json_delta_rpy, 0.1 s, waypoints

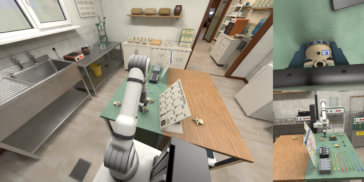R 116 -472 13, 0 0 -100, -8 -100 0, 50. Base. Head -68 43. Camera -45 73 777, 28 -68 -68, -93 -38 0

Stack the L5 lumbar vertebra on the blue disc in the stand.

{"arm": {"position": {"x": 0.0, "y": -0.1, "z": 5.4}, "rotation": {"roll": -0.1, "pitch": 0.0, "yaw": 0.0}, "grip": 0.36}, "base": {"forward": 0.9, "left": 0.0, "turn_left": 0.0}, "head": {"pan": 0.6, "tilt": 0.0}}
